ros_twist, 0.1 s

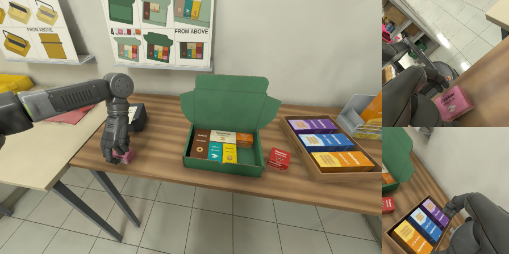R 492 -378 291, 7 3 -100, 91 41 8, 71, tips 15 4 125, 24 90 126, 7 90 126, -10 41 66, -22 39 59. L 466 329 49, 15 -1 -99, 98 -9 15, 60, tips 15 -9 124, 24 -85 125, 7 -84 125, -10 -40 66, -22 -39 60. Base. Head 11 34. Camera 159 16 476, 72 16 -67, 18 -98 -3

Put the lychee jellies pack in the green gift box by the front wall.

right_twist: {linear: {x: 0.000, y: 0.000, z: 0.000}, angular: {x: 0.00, y: 0.00, z: 0.00}}
right_gripper: {position: 0.071}
right_thumb: {thumb_x: 0.000, thumb_y: 0.000, thumb_z: 0.000}
right_index: {index_x: 0.000, index_y: 0.000, index_z: 0.000}
right_middle: {middle_x: 0.000, middle_y: 0.000, middle_z: 0.000}
right_ring: {ring_x: 0.000, ring_y: 0.000, ring_z: 0.000}
right_little: {little_x: 0.000, little_y: 0.000, little_z: 0.000}
left_twist: {linear: {x: 0.000, y: 0.001, z: -0.013}, angular: {x: 0.00, y: 0.00, z: 0.00}}
left_gripper: {position: 0.061}
left_thumb: {thumb_x: 0.000, thumb_y: 0.000, thumb_z: 0.000}
left_index: {index_x: 0.000, index_y: 0.000, index_z: 0.000}
left_middle: {middle_x: 0.000, middle_y: 0.000, middle_z: 0.000}
left_ring: {ring_x: 0.000, ring_y: 0.000, ring_z: 0.000}
left_little: {little_x: 0.000, little_y: 0.000, little_z: 0.000}
cmd_vel: {linear: {x: 0.000, y: 0.000}, angular: {z: 0.00}}
head: {pan: 0.00, tilt: 0.00}
